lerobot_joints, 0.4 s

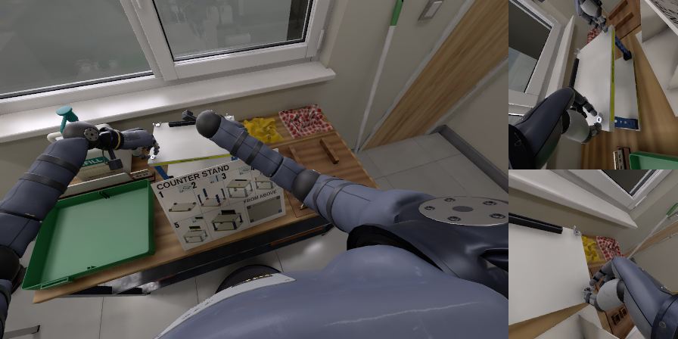R joints 38 5 -41 85 -10 -107 79, 589 -110 221, 0 0 -100, 67 -74 0, 5, tips 16 32 124, 15 61 125, 6 44 74, -10 40 66, -21 39 59. L joints 53 35 -54 74 75 -57 -48, 643 184 220, 19 8 -98, -38 93 0, 6, tips 14 -32 124, 15 -62 126, 6 -44 74, -10 -40 66, -21 -39 59. Torso joints 835. Base. Head -20 57. Camera 116 -24 773, 51 -19 -84, -34 -94 0
{"right_j1.pos": 38.3, "right_j2.pos": 5.0, "right_j3.pos": -41.4, "right_j4.pos": 84.6, "right_j5.pos": -9.7, "right_j6.pos": -106.9, "right_j7.pos": 78.7, "right_grip.pos": 6, "right_thumb_x.pos": 16.1, "right_thumb_y.pos": 32.2, "right_thumb_z.pos": 124.1, "right_index_x.pos": 15.5, "right_index_y.pos": 61.2, "right_index_z.pos": 124.9, "right_middle_x.pos": 6.3, "right_middle_y.pos": 43.8, "right_middle_z.pos": 74.5, "right_ring_x.pos": -9.5, "right_ring_y.pos": 39.9, "right_ring_z.pos": 66.2, "right_little_x.pos": -21.2, "right_little_y.pos": 39.0, "right_little_z.pos": 59.4, "left_j1.pos": 52.5, "left_j2.pos": 35.2, "left_j3.pos": -54.1, "left_j4.pos": 73.7, "left_j5.pos": 75.3, "left_j6.pos": -57.1, "left_j7.pos": -48.4, "left_grip.pos": 7, "left_thumb_x.pos": 13.8, "left_thumb_y.pos": -31.6, "left_thumb_z.pos": 123.8, "left_index_x.pos": 15.4, "left_index_y.pos": -62.0, "left_index_z.pos": 126.0, "left_middle_x.pos": 6.3, "left_middle_y.pos": -44.0, "left_middle_z.pos": 73.9, "left_ring_x.pos": -9.9, "left_ring_y.pos": -40.1, "left_ring_z.pos": 65.7, "left_little_x.pos": -21.3, "left_little_y.pos": -39.2, "left_little_z.pos": 59.3, "t1.pos": 834.6, "forward.pos": 0.0, "left.pos": 0.0, "turn_left.pos": 0.0, "pan.pos": -20.0, "tilt.pos": 56.9}

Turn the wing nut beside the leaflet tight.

{"right_j1.pos": 36.3, "right_j2.pos": 19.1, "right_j3.pos": -41.8, "right_j4.pos": 97.5, "right_j5.pos": 12.2, "right_j6.pos": -85.7, "right_j7.pos": 45.5, "right_grip.pos": 6, "right_thumb_x.pos": 15.3, "right_thumb_y.pos": 32.3, "right_thumb_z.pos": 123.7, "right_index_x.pos": 15.5, "right_index_y.pos": 62.2, "right_index_z.pos": 124.9, "right_middle_x.pos": 6.3, "right_middle_y.pos": 43.7, "right_middle_z.pos": 74.5, "right_ring_x.pos": -9.6, "right_ring_y.pos": 39.9, "right_ring_z.pos": 66.3, "right_little_x.pos": -20.9, "right_little_y.pos": 39.1, "right_little_z.pos": 59.1, "left_j1.pos": 49.1, "left_j2.pos": 34.2, "left_j3.pos": -51.8, "left_j4.pos": 84.5, "left_j5.pos": 43.1, "left_j6.pos": -61.9, "left_j7.pos": 13.6, "left_grip.pos": 7, "left_thumb_x.pos": 14.8, "left_thumb_y.pos": -31.6, "left_thumb_z.pos": 124.8, "left_index_x.pos": 15.4, "left_index_y.pos": -62.3, "left_index_z.pos": 125.1, "left_middle_x.pos": 6.2, "left_middle_y.pos": -43.9, "left_middle_z.pos": 74.1, "left_ring_x.pos": -9.9, "left_ring_y.pos": -40.2, "left_ring_z.pos": 65.8, "left_little_x.pos": -21.0, "left_little_y.pos": -39.1, "left_little_z.pos": 59.5, "t1.pos": 834.5, "forward.pos": -0.1, "left.pos": 0.0, "turn_left.pos": 0.0, "pan.pos": -20.0, "tilt.pos": 56.9}
